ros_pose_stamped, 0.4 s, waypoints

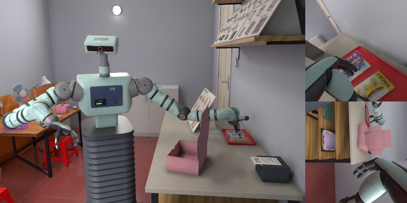R 464 -225 173, 54 2 -84, -3 100 0, 56, tips 13 5 105, 18 73 105, 4 74 105. L 284 800 49, 10 30 -95, 89 -46 -5, 69, tips 12 2 105, 18 -80 105, 3 -80 105. Base. Camera 1534 -150 573, -94 28 -20, 29 96 -2
right_pose: {position: {x: 0.4637, y: -0.2248, z: 0.1734}, orientation: {x: -0.016, y: 0.960, z: 0.004, w: 0.279}}
right_gripper: {position: 0.0558}
right_thumb: {thumb_x: 0.0127, thumb_y: 0.0049, thumb_z: 0.1048}
right_index: {index_x: 0.0182, index_y: 0.0729, index_z: 0.1053}
right_middle: {middle_x: 0.0040, middle_y: 0.0736, middle_z: 0.1051}
left_pose: {position: {x: 0.2843, y: 0.8003, z: 0.0493}, orientation: {x: -0.845, y: -0.510, z: -0.121, w: 0.104}}
left_gripper: {position: 0.0692}
left_thumb: {thumb_x: 0.0125, thumb_y: 0.0016, thumb_z: 0.1047}
left_index: {index_x: 0.0181, index_y: -0.0800, index_z: 0.1050}
left_middle: {middle_x: 0.0030, middle_y: -0.0804, middle_z: 0.1049}
base: {forward: 0.0000, left: 0.0000, turn_left: 0.000}

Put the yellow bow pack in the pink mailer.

right_pose: {position: {x: 0.4640, y: -0.2251, z: 0.1729}, orientation: {x: -0.016, y: 0.960, z: 0.005, w: 0.279}}
right_gripper: {position: 0.0561}
right_thumb: {thumb_x: 0.0127, thumb_y: 0.0044, thumb_z: 0.1047}
right_index: {index_x: 0.0181, index_y: 0.0731, index_z: 0.1053}
right_middle: {middle_x: 0.0040, middle_y: 0.0738, middle_z: 0.1051}
left_pose: {position: {x: 0.2831, y: 0.8007, z: 0.0193}, orientation: {x: -0.846, y: -0.509, z: -0.121, w: 0.103}}
left_gripper: {position: 0.0553}
left_thumb: {thumb_x: 0.0126, thumb_y: -0.0046, thumb_z: 0.1037}
left_index: {index_x: 0.0180, index_y: -0.0701, index_z: 0.1050}
left_middle: {middle_x: 0.0031, middle_y: -0.0720, middle_z: 0.1049}
